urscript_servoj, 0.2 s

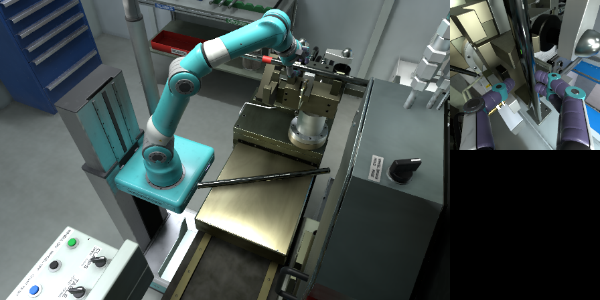R joints -28 17 51 -6 94 -74, 430 295 368, 28 58 -76, 13 77 63, 24, tips 0 -20 121, 10 18 122, -10 18 122. Torso joints 532. Camera 565 -558 949, -27 59 -76, 91 41 -1
servoj([-0.4903, 0.2908, 0.8924, -0.0973, 1.6445, -1.2982])
rq_move(196)
set_thumb([0.000, -0.020, 0.121])
set_index([0.010, 0.018, 0.122])
set_middle([-0.010, 0.018, 0.122])
set_torso([0.532])

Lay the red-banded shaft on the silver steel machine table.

servoj([-0.5038, 0.2993, 0.8890, -0.0867, 1.6109, -1.2734])
rq_move(172)
set_thumb([0.000, -0.025, 0.122])
set_index([0.010, 0.024, 0.123])
set_middle([-0.010, 0.024, 0.123])
